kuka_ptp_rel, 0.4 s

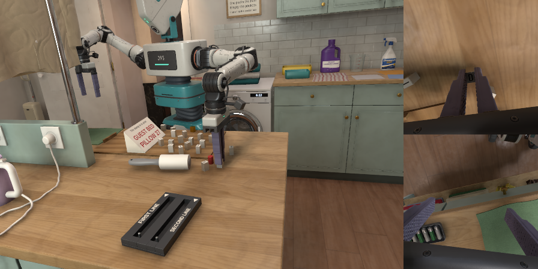R joints -18 122 24 116 -61 80 -145, 374 -343 173, 0 0 -100, 0 100 0, 128. L joints 94 66 -103 60 96 -84 -82, 485 573 31, -1 0 -100, 97 26 -1, 15. Torso joints 392. Base. Camera 1181 1081 433, -72 -60 -34, -61 79 -8

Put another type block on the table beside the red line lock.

L: PTP_REL {A1 -0.34, A2 -0.03, A3 0.02, A4 -0.18, A5 0.05, A6 0.32, A7 -0.16}
L: GRIP(29.8)
